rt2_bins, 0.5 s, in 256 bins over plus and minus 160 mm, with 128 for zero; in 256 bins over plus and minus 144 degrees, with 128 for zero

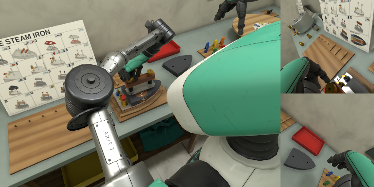R 382 -416 303, 0 0 -100, 98 -20 0, 96, tips 15 -12 123, 21 106 124, 4 106 125, -13 107 122, -28 104 102. L 517 -51 152, 2 5 -100, -45 -89 -5, 19, tips 15 -23 124, 16 -70 126, 7 -44 71, -10 -41 62, -21 -39 56. Base. Camera 73 240 655, 53 -40 -75, -63 -78 -2

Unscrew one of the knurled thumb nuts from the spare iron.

0 128 128 128 128 128 128 0 128 128 128 128 128 128 128 128 128 128 128 128 128 128 128 129 127 129 128 128 73 205 128 128 128 128 128 128 128 128 128 128 128 129 128 127 129 128 128 128
